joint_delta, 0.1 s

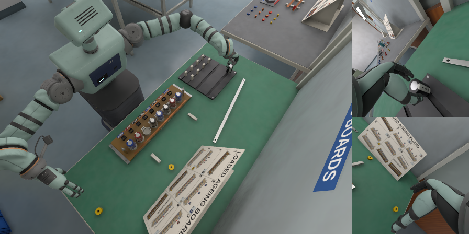R joints 36 86 20 109 119 -115 64, 501 -420 231, 0 0 -100, 100 0 0, 81, tips 13 -10 103, 18 89 104, 3 90 105. L joints 78 85 -62 79 92 -107 130, 590 554 66, 0 0 -100, -17 -99 0, 43, tips 13 -11 105, 20 -67 106, 5 -67 105. Torso joints 121. Base. Camera 835 -226 832, -32 34 -89, 77 64 -3

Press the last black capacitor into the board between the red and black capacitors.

R500500501500500500500500t500500500i500500500m500500500 L488495499496492517498499t500500500i500500500m500500500
